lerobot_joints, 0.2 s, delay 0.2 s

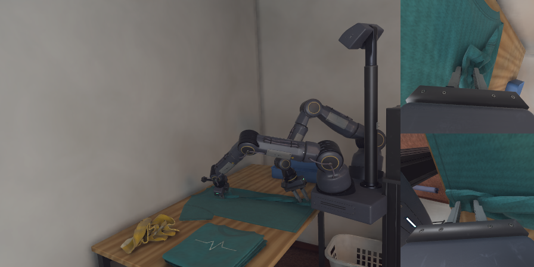R joints -51 73 -2 90 -11 60 -46, 268 85 789, -28 -35 -89, 90 23 -37, 30. L joints 37 64 23 65 5 37 -9, 649 296 788, 41 -51 -76, 31 -70 64, 29. Torso joints 516. Base. Camera -645 1426 1404, 78 -60 -15, -62 -78 -8
{"right_j1.pos": -51.0, "right_j2.pos": 72.7, "right_j3.pos": -2.1, "right_j4.pos": 90.3, "right_j5.pos": -10.7, "right_j6.pos": 59.9, "right_j7.pos": -45.8, "right_grip.pos": 27, "left_j1.pos": 36.5, "left_j2.pos": 64.4, "left_j3.pos": 22.6, "left_j4.pos": 64.9, "left_j5.pos": 4.6, "left_j6.pos": 36.8, "left_j7.pos": -9.4, "left_grip.pos": 27, "t1.pos": 516.0, "forward.pos": 0.0, "left.pos": 0.0, "turn_left.pos": 0.0}

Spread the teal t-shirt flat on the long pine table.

{"right_j1.pos": -51.8, "right_j2.pos": 73.0, "right_j3.pos": -1.5, "right_j4.pos": 88.2, "right_j5.pos": -10.0, "right_j6.pos": 61.4, "right_j7.pos": -45.0, "right_grip.pos": 41, "left_j1.pos": 38.1, "left_j2.pos": 64.1, "left_j3.pos": 22.9, "left_j4.pos": 64.3, "left_j5.pos": 4.4, "left_j6.pos": 37.9, "left_j7.pos": -10.7, "left_grip.pos": 41, "t1.pos": 515.4, "forward.pos": -0.2, "left.pos": 0.2, "turn_left.pos": 0.0}
